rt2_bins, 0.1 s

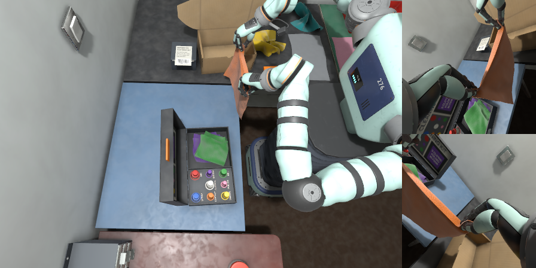R 433 -228 251, 0 1 -100, 100 9 0, 0, tips 12 34 105, 19 38 104, 3 42 106. L 432 -31 253, -1 0 -100, -86 50 0, 0, tips 12 -35 104, 19 -40 105, 3 -37 105. Base. Camera 601 379 870, -2 -39 -92, -100 1 2

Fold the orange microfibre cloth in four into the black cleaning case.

0 128 127 128 128 128 128 255 128 127 129 128 130 129 128 129 129 128 128 128 128 128 128 255 128 128 128 128 128 128 128 128 128 128 128 128
